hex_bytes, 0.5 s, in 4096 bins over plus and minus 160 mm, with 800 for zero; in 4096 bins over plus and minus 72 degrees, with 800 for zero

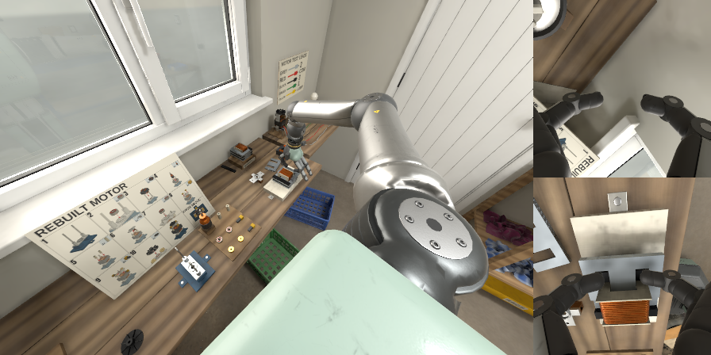R 123 617 656, 0 100 2, 79 1 -61, 37, tips 0 -28 129, 23 99 132, 0 26 130, -23 101 131. L -610 424 -38, -59 77 26, -81 -57 -15, 39, tips 0 29 129, 23 -102 130, 0 -27 131, -23 -103 129. Base. Head -42 46. Camera 683, 0 72 69, 100 0 0

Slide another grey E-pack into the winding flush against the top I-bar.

8F28008F87F57EE814B2E80080080080081F7DC80080080080080E7FA7FB7FF803800800800B1B800800800800800800800800800800800800800800800800800
